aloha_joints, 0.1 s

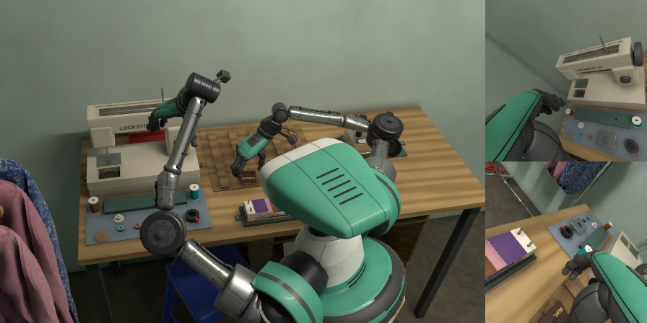R joints 112 80 -87 115 114 -64 -38, 492 -236 863, 3 0 -100, 36 93 1, 65, tips 15 7 125, 24 87 125, 7 87 125, -10 40 66, -21 39 60. L joints 128 15 -56 79 67 -115 54, 549 26 1156, 0 0 -100, -100 0 0, 96, tips 15 12 123, 21 -106 124, 4 -106 125, -13 -107 122, -28 -104 102. Torso joints 115. Base. Camera -176 752 1986, 43 -61 -67, -80 -60 4
[2.238, 0.257, -0.974, 1.383, 1.162, -2.000, 0.950, 1.00, 0.015, 0.012, 0.123, 0.021, -0.106, 0.124, 0.004, -0.106, 0.125, -0.013, -0.107, 0.122, -0.028, -0.104, 0.102, 1.957, 1.390, -1.523, 2.003, 1.992, -1.118, -0.656, 0.68, 0.015, 0.007, 0.125, 0.024, 0.087, 0.125, 0.007, 0.087, 0.125, -0.010, 0.040, 0.066, -0.021, 0.039, 0.060, 0.115, 0.000, 0.000, 0.000]

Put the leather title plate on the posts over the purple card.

[2.237, 0.258, -0.974, 1.383, 1.162, -2.000, 0.949, 1.00, 0.015, 0.012, 0.123, 0.021, -0.106, 0.124, 0.004, -0.106, 0.125, -0.013, -0.107, 0.122, -0.028, -0.104, 0.102, 1.939, 1.432, -1.532, 2.032, 1.835, -1.029, -0.405, 0.68, 0.015, 0.007, 0.125, 0.024, 0.087, 0.125, 0.006, 0.087, 0.125, -0.010, 0.040, 0.066, -0.021, 0.039, 0.060, 0.115, 0.000, 0.000, 0.000]
